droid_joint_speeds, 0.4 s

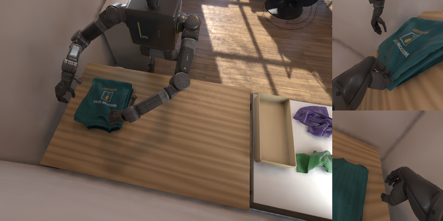R joints 26 55 -17 107 -152 80 -130, 506 -431 129, 11 -5 -99, 88 -46 12, 33, tips 15 23 124, 21 71 125, 4 70 125, -13 71 122, -28 74 109. L joints 72 4 -69 50 97 -62 -53, 555 -94 106, 0 -12 -99, -4 99 -12, 0, tips 16 -37 125, 22 -52 126, 5 -52 126, -12 -47 122, -27 -49 109. Torso joints 312. Base. Camera 840 287 1070, -39 -11 -92, -24 97 -1

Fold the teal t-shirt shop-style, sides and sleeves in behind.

[0.50, -0.29, -0.35, -0.27, -0.23, 0.55, 0.41, 0.67, 0.001, 0.003, 0.000, 0.000, 0.000, 0.000, 0.000, 0.000, 0.000, 0.000, 0.000, 0.000, 0.000, -0.003, 0.000, 0.00, 0.00, 0.00, 0.01, 0.00, 0.00, 0.01, 1.00, 0.000, 0.000, 0.000, 0.000, 0.000, 0.000, 0.000, 0.000, 0.000, 0.000, 0.000, 0.000, 0.000, 0.000, 0.000, -0.002, 0.000, 0.000, 0.000]
